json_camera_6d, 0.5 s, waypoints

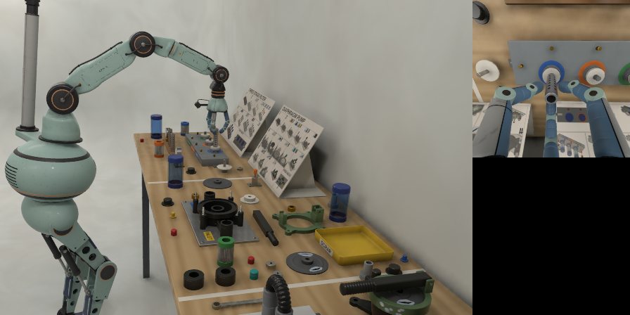R -91 -121 2059, -7 95 29, 24 -27 93, 30, tips 0 -23 146, 19 11 147, -20 11 146. Base. Camera 641, 5 -95 -30
{"arm": {"position": [-0.091, -0.121, 2.059], "rotation": [-0.967, -0.135, 0.215, 0.245, -0.268, 0.932], "gripper": 0.030, "thumb": [0.000, -0.023, 0.146], "index": [0.019, 0.011, 0.147], "middle": [-0.020, 0.011, 0.146]}, "base": [0.000, 0.000, 0.000]}

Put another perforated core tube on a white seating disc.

{"arm": {"position": [-0.109, -0.158, 2.054], "rotation": [-0.965, -0.137, 0.223, 0.253, -0.268, 0.930], "gripper": 0.031, "thumb": [0.000, -0.023, 0.146], "index": [0.020, 0.012, 0.147], "middle": [-0.020, 0.012, 0.146]}, "base": [0.000, 0.000, 0.000]}
